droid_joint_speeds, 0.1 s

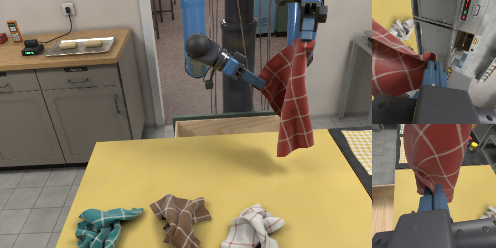R joints -1 22 108 57 -100 -67, 560 -21 1082, 19 83 -52, 96 -6 27, 6. L joints -10 28 134 8 -99 87, 600 90 1226, 84 -29 -46, 44 -15 89, 2. Torso joints 681. Base. Camera 1492 -210 1547, -84 -4 -54, -1 100 -7

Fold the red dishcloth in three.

[-0.07, 0.03, 0.37, -0.55, -0.07, -0.01, 0.93, 0.01, -0.08, -0.01, -0.12, 0.08, 0.11, 1.00, -0.001, 0.000, 0.000, 0.00]
